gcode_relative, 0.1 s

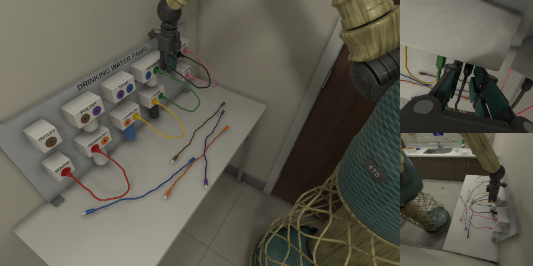R 607 -694 308, 6 -8 -100, -70 -71 1, 21. Base. Camera 682 231 867, -17 -67 -72, -98 20 4

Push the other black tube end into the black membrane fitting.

G91 G1 X-3.1 Y2.8 Z-0.4 A0.6 B0.1 C0.0 S21.2
